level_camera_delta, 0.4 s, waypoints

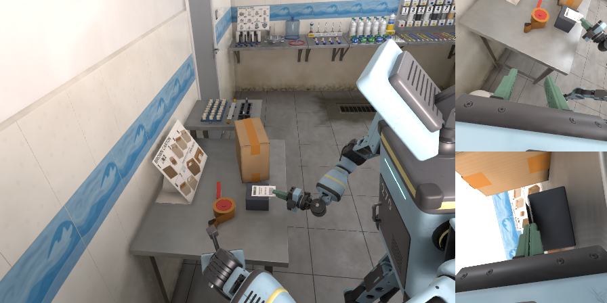R 164 966 1052, -85 0 53, 0 100 0, 0. L -63 745 547, -6 72 69, 100 -1 9, 51. Base. Camera 1044, -4 56 83, 100 7 0

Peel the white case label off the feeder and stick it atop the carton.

R502494499500500500500 L500500500 B500500500
